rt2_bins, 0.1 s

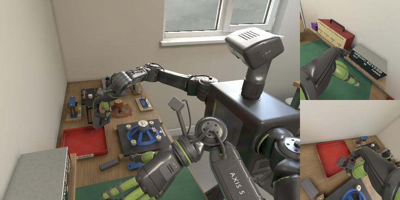R 522 -308 173, 8 9 -99, 63 -78 -2, 23, tips 14 30 123, 24 67 125, 5 68 125, -10 43 56, -22 42 51. L 499 171 322, 66 -51 -56, -61 -79 1, 96, tips 15 12 123, 21 -106 124, 4 -106 125, -13 -107 122, -28 -104 102. Base. Camera 529 489 698, -25 -84 -49, -96 28 2

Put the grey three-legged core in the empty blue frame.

0 114 112 130 119 121 136 234 128 128 128 128 128 128 128 128 128 128 128 128 128 128 128 128 128 128 128 128 128 0 128 128 128 128 128 128 128 128 128 128 128 128 128 128 128 128 128 128
